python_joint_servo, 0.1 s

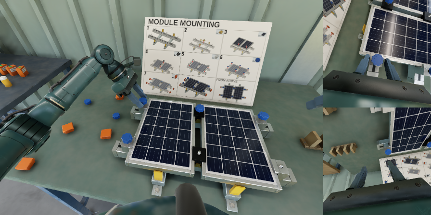R joints 62 79 -40 124 78 -88 39, 439 -351 261, 51 0 -86, -2 100 -1, 60. L joints 55 31 -38 77 83 -95 120, 545 156 126, -2 -56 -83, -100 3 0, 44. Torso joints 394. Base. Head 8 43. Camera 111 12 507, 72 11 -68, 15 -99 0
right.servo_j([1.087, 1.385, -0.707, 2.169, 1.355, -1.541, 0.688])
right.gripper.move(0.060)
left.servo_j([0.965, 0.541, -0.660, 1.335, 1.449, -1.652, 2.093])
left.gripper.move(0.044)
torso.move(0.394)
base.move(0.000, 0.000, 0.000)
head.move(0.148, 0.750)

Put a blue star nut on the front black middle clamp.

left.servo_j([0.975, 0.543, -0.656, 1.337, 1.454, -1.662, 2.097])
